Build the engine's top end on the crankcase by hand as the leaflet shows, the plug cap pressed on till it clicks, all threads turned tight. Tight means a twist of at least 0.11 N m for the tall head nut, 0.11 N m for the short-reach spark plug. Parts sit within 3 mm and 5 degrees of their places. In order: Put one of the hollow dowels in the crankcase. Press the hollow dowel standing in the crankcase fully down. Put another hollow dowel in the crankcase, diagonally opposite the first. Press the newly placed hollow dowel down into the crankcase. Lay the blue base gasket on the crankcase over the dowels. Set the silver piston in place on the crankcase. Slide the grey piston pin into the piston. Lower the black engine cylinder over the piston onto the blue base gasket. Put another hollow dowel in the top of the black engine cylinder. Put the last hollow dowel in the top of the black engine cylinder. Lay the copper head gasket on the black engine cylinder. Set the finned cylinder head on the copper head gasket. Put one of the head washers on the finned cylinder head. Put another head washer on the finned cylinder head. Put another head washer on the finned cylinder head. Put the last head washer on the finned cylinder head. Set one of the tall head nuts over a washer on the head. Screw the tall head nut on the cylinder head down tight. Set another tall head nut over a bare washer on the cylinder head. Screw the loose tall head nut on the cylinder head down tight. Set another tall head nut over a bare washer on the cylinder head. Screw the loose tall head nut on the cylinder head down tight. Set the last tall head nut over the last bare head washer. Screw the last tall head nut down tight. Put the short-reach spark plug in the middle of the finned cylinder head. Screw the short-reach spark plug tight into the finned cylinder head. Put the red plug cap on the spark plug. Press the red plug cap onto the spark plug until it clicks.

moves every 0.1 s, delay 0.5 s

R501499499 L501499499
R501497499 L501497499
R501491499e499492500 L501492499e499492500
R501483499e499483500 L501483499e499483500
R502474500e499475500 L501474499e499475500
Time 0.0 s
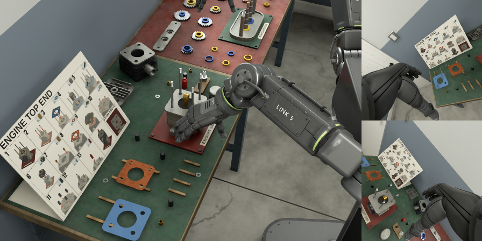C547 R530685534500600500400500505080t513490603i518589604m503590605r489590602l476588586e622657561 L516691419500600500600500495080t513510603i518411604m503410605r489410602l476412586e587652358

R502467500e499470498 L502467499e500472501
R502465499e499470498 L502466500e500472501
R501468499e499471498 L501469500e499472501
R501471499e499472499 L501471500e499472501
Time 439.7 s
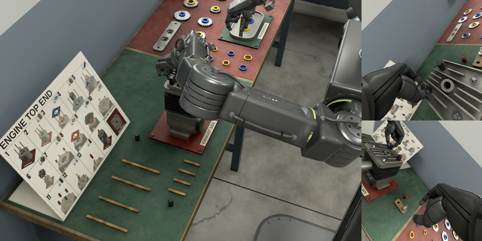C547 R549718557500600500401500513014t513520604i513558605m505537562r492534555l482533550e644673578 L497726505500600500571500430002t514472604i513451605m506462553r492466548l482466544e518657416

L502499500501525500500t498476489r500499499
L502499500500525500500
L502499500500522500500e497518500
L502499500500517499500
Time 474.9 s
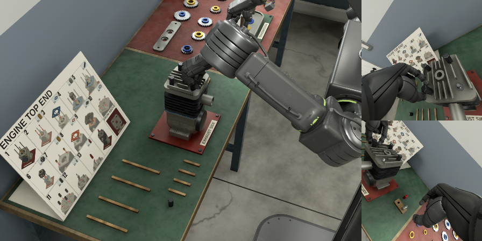C547 R549718557500600500401500513014t513520604i513558605m505537562r492534555l482533550e644674578 L513725498499600499600501506005t504474605i522450606m505463558r491466552l482465547e530644434

hold
Li503513495
Lt499486496
Lt499486496
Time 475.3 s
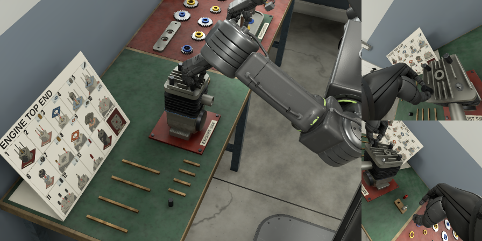C547 R549718557500600500401500513014t513520604i513558605m505537562r492534555l482533550e644674578 L513725498499600499600501506006t514475605i513450605m505463558r491466552l482465547e530644434

Lt500485496i502513495
hold
Lt502485497
Li498513495
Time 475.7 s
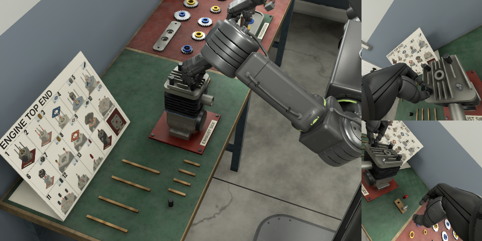C547 R549718557500600499401500513014t513520604i513558605m505537562r492534555l482533550e644674578 L513725498499600499600501506004t512474605i513452606m505463558r491466552l482465547e530644434

Lt498498500i502502500
L500500498t496500500i504500500
Lt494501500i505499500
Lt497502500i502498500
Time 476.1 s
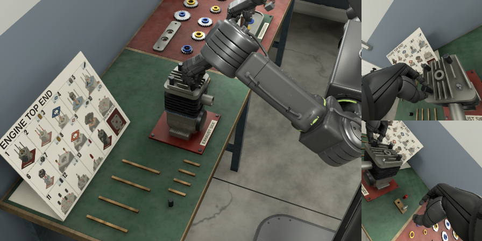C547 R549718557500600499401500513014t513520604i513558605m505537562r492534555l482533550e644674578 L513725498499600499600501506002t508472605i518453606m505463558r491466552l482465547e530644434

Lt503504500i497495500
Lt509505500i492494500
Lt512505500i490496500
Lt509501499i493500499
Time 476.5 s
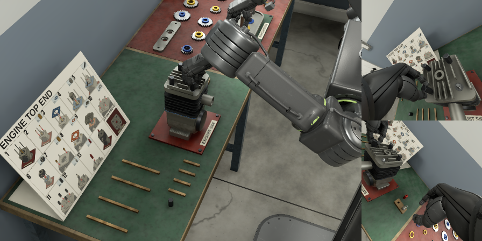C547 R549718557500600499401500513014t513520604i513558605m505537562r492534555l482533550e644673578 L513725498499600499600501506001t505472605i522453606m505463558r491466552l482465547e530644434

Lt504494498i497506498
Lt501488497i500512497
Lt501485497i502514497
Lt498486497
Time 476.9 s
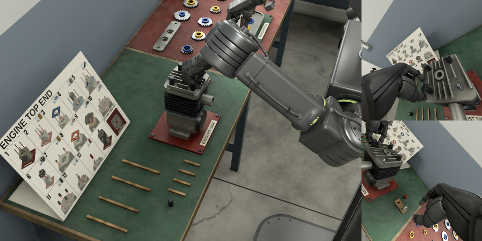C547 R549718557500600500401500513014t513520604i513558605m505537562r492534555l482533550e644674578 L513725498499600499600501506006t506475605i520449606m505463558r491466552l482465547e530644434

Li503513496
Lt498486496
Li502513495
Lt500485496i501513495
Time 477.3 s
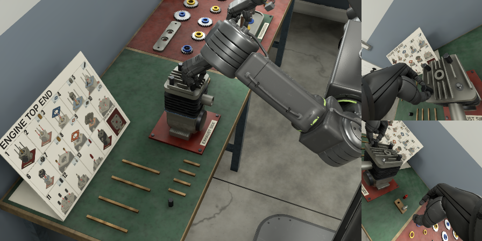C547 R549718557500600500401500513014t513520604i513558605m505537562r492534555l482533550e644674578 L513725498499600499600501506006t514475604i513450605m505463558r491466552l482465547e530644434

Li501513495
Lt502484497
hold
Li499513496
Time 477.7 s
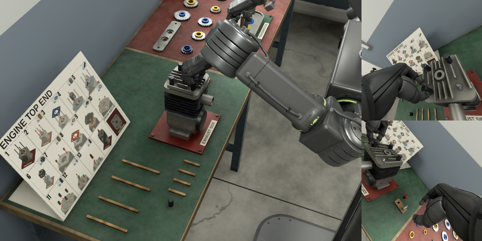C547 R549718557500600499401500513014t513520604i513558605m505537562r492534555l482533550e644674578 L513725498499600499600501506004t511474605i516452606m505463558r491466552l482465547e530644434

Lt497498500i504501500
Lt495501500i505499500
Lt496502499i504498499
Lt500504499i499496499
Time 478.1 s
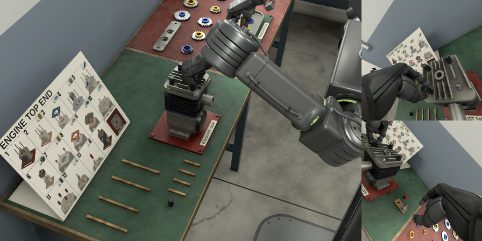C547 R549718557500600499401500513014t513520604i513558605m505537562r492534555l482533550e644674578 L513725498499600499600501506001t507472605i519453606m505463558r491466552l482465547e530644434

Lt507506500i494494500
Lt511506500i490494500
Lt510502500i491498500
Lt506497499i495503499
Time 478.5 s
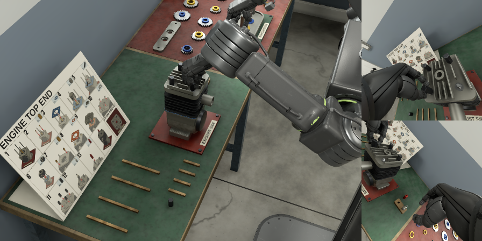C547 R549718557500600500401500513014t513520604i513558605m505537562r492534555l482533550e644673578 L513725498499600499600501506000t504471605i523454606m505463558r491466552l482465547e530644434

Lt502490498i499510498
Lt501486497i502514497
Lt498486497i502514497
Li502513496
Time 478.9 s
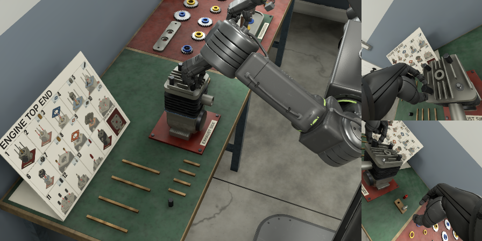C547 R549718557500600500401500513014t513520604i513558605m505537562r492534555l482533550e644674578 L513725498499600499600501506008t509476605i518448605m505463558r491466552l482465547e530644434

Lt498486496
Li503513495
L501500498t499485496
Lt500484496i503513495
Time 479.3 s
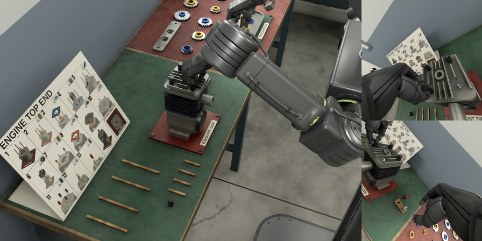C547 R549718557500600500401500513014t513520604i513558605m505537562r492534555l482533550e644674578 L513725498499600499600501506005t514475604i513451605m505463558r491466552l482465547e530644434

hold
Lt502484497
Li500513496
Lt497498500i503502500
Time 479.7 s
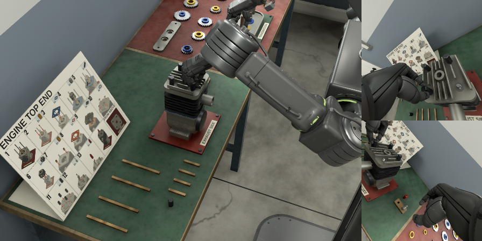C547 R549718557500600499401500513014t513520604i513558605m505537562r492534555l482533550e644674578 L513725498499600499600501506004t511474605i514452606m505463558r491466552l482465547e530644434

Lt496500500i505500500
Lt495502500i504498500
Lt499503499i501497499
Lt504505500i496495500
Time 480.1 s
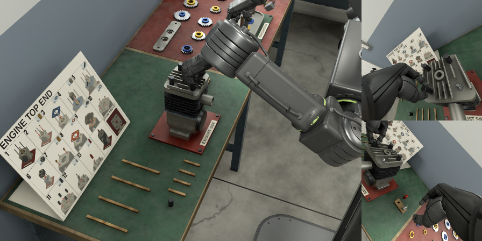C547 R549718557500600499401500513014t513520604i513558605m505537562r492534555l482533550e644674578 L513725498499600499600501506001t507472605i518453606m505463558r491466552l482465547e530644434

Lt510506500i491494500
Lt511505500i490496500
Lt508500499i494501499
Lt504492498i498508498
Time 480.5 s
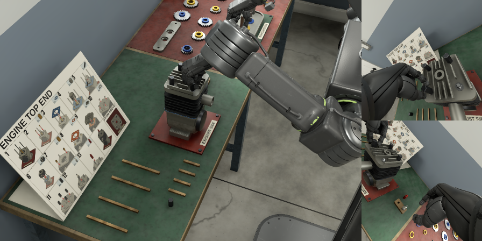C547 R549718557500600500401500513014t513520604i513558605m505537562r492534555l482533550e644673578 L513725498499600499600501506001t503471605i524453606m505463558r491466552l482465547e530644434

Lt501486497i501513497
Lt501485497i502514497
Lt497487497i502513496
hold
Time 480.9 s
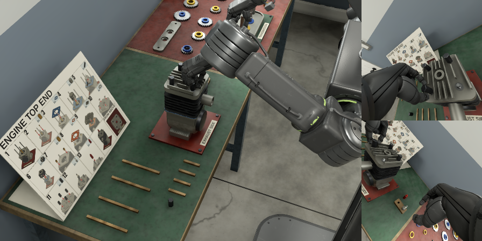C547 R549718557500600500401500513014t513520604i513558605m505537562r492534555l482533550e644674578 L513725498499600499600501506009t511477605i516447606m505463558r491466552l482465547e530644434

Lt498486496i503513495
Li503513495
Lt500485496
Lt501485497
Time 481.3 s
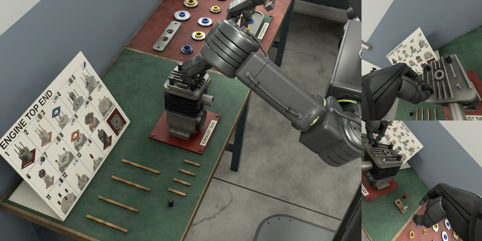C547 R549718557500600500401500513014t513520604i513558605m505537562r492534555l482533550e644674578 L513725498499600499600501506004t514474605i513451606m505463558r491466552l482465547e530644434

Li501513496
Lt502485497
Li500514496
Lt496499500i504501500
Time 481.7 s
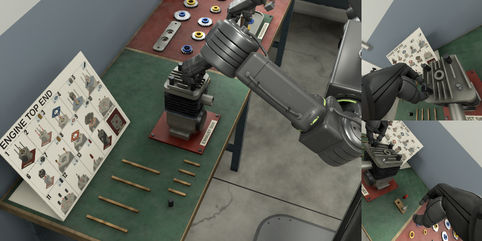C547 R549718557500600499401500513014t513520604i513558605m505537562r492534555l482533550e644674578 L513725498499600499600501506003t510473605i516452606m505463558r491466552l482465547e530644434

Lt495501499i505498499
Lt496502499i503497499
Lt501505500i498495500
Lt507506500i492494500
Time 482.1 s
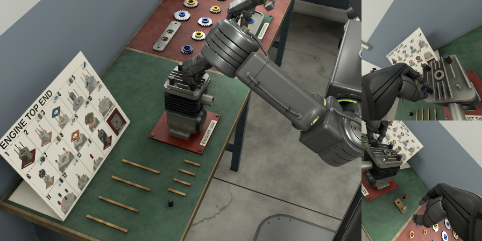C547 R549718557500600499401500513014t513520604i513558605m505537562r492534555l482533550e644673578 L513725498499600499600501506001t507471605i520453606m505463558r491466552l482465547e530644434

Lt511505500i489495500
Lt510502500i492499500
Lt505496499i496505499
Lt502489498i500512498
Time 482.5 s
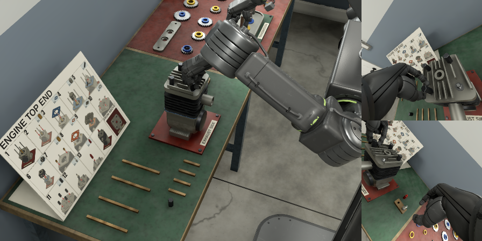C547 R549718557500600500401500513014t513520604i513558605m505537562r492534555l482533550e644673578 L513725498499600499600501506001t502471604i524453605m505463558r491466552l482465547e530644434

Lt501485497i502514497
Lt498487497i503513496
hold
Lt498487496i502513495
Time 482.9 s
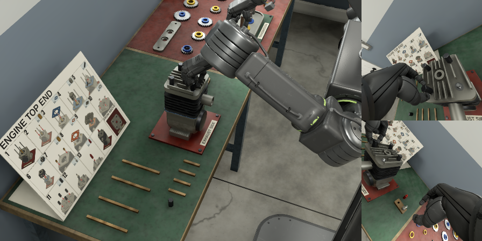C547 R549718557500600500401500513014t513520604i513558605m505537562r492534555l482533550e644674578 L513725498499600499600501506009t511477605i515447606m505463558r491466552l482465547e530644434

Lt499486496i501513495
hold
L501500498t501485496i502513495
Lt501485497
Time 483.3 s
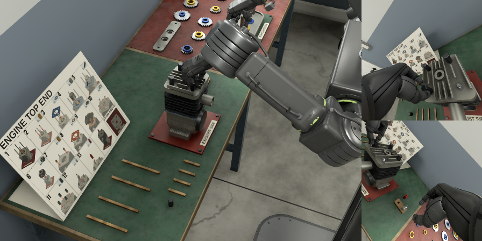C547 R549718557500600500401500513014t513520604i513558605m505537562r492534555l482533550e644674578 L513725498499600499600501506004t514474605i514451606m505463558r491466552l482465547e530644434

Lt502485497
Li500514495
Lt497498500i503502500
Lt495501500i504499500
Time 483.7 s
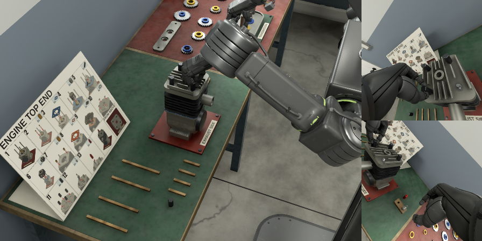C547 R549718557500600499401500513014t513520604i513558605m505537562r492534555l482533550e644674578 L513725498499600499600501506003t510473605i515452606m505463558r491466552l482465547e530644434

Lt496502500
Lt500504500i500496500
Lt505506500i495494500
Lt510506500i491494500
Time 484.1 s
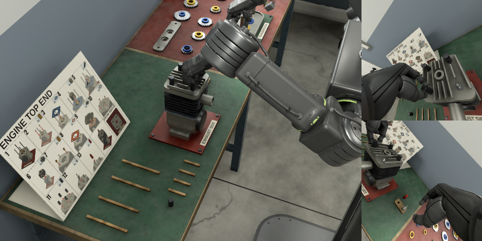C547 R549718557500600500401500513014t513520604i513558605m505537562r492534555l482533550e644673578 L513725498499600499600501506000t507471605i520454606m505463558r491466552l482465547e530644434

Lt510504500i490496500
Lt507498499i494502499
Lt503491498i499509498
Lt501486497i502514497
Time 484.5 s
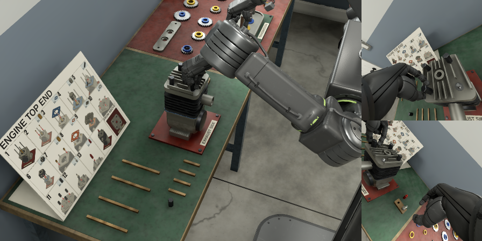C547 R549718557500600500401500513014t513520604i513558605m505537562r492534555l482533550e644674578 L513725498499600499600501506002t502472605i524452606m505463558r491466552l482465547e530644434

Lt498487497i502514497
Li502513496
Lt498487496
hold
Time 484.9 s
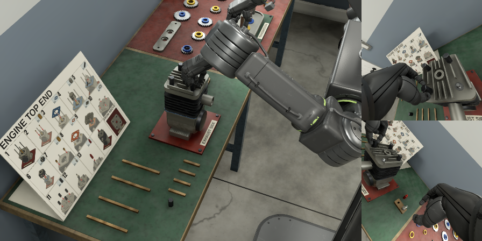C547 R549718557500600500401500513014t513520604i513558605m505537562r492534555l482533550e644674578 L513725498499600499600501506009t513477605i513447606m505463558r491466552l482465547e530644434

Lt499486496i502513495
Lt500485496i503513495
Lt500485497
Lt501485497i501513495
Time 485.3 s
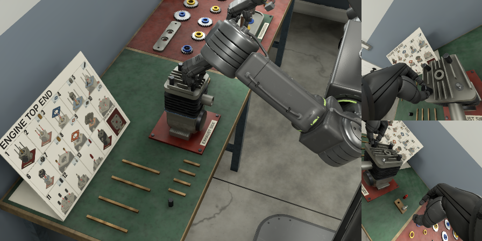C547 R549718557500600500401500513014t513520604i513558605m505537562r492534555l482533550e644674578 L513725498499600499600501506004t513474605i514452606m505463558r491466552l482465547e530644434

Lt502485497i499513495
Lt497498500i502502500
Lt496500500i504500500
Lt495502500i504498500
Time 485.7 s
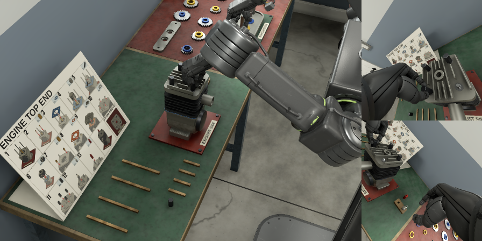C547 R549718557500600499401500513014t513520604i513558605m505537562r492534555l482533550e644674578 L513725498499600499600501506003t510473605i516452606m505463558r491466552l482465547e530644434

Lt498503500i502497500
Lt503505500i497495500
Lt509506500i492495500
Lt511504500i489496500
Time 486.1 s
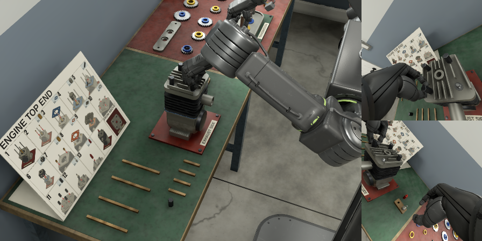C547 R549718557500600499401500513014t513520604i513558605m505537562r492534555l482533550e644674578 L513725498499600499600501506000t506470605i521454606m505463558r491466552l482465547e530644434

Lt508501499i492500499
Lt504494498i497506498
Lt502488497i501512497
Lt501486497i502514497
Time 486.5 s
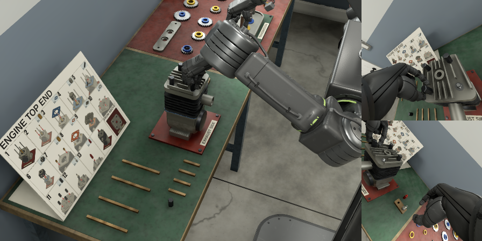C547 R549718557500600500401500513014t513520604i513558605m505537562r492534555l482533550e644674578 L513725498499600499600501506003t502473605i524452606m505463558r491466552l482465547e530644434

Lt498487497
hold
Lt498487496i503513495
Lt499486496
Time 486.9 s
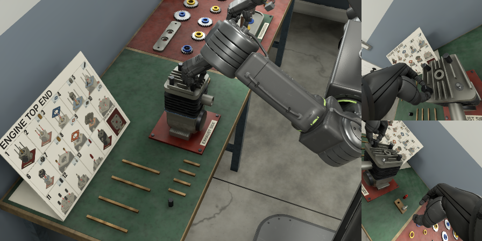C547 R549718557500600499401500513014t513520604i513558605m505537562r492534555l482533550e644674578 L513725498499600499600501506007t514476604i513449605m505463558r491466552l482465547e530644434

Lt499485496i503513495
Lt500485497i502513495
Lt501485497
Li500513495
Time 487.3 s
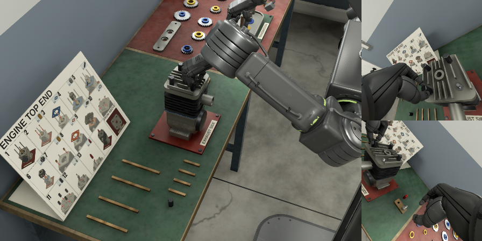C547 R549718557500600500401500513014t513520604i513558605m505537562r492534555l482533550e644674578 L513725498499600499600501506004t513474605i513452606m505463558r491466552l482465547e530644434

L500500498t504486497i499513495
Lt497499500i503501500
Lt495502500i504498500
Li503497500
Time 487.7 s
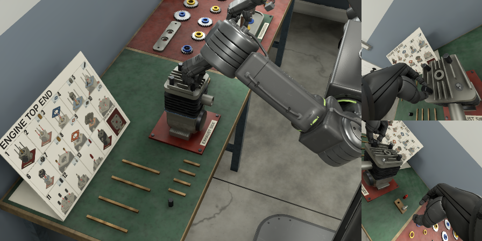C547 R549718557500600499401500513014t513520604i513558605m505537562r492534555l482533550e644674578 L513725498499600499600501506002t509473605i517452606m505463558r491466552l482465547e530644434

Lt501504500i499496500
Lt507506500i494494500
Lt511506500i490495500
Lt510503500i491498500
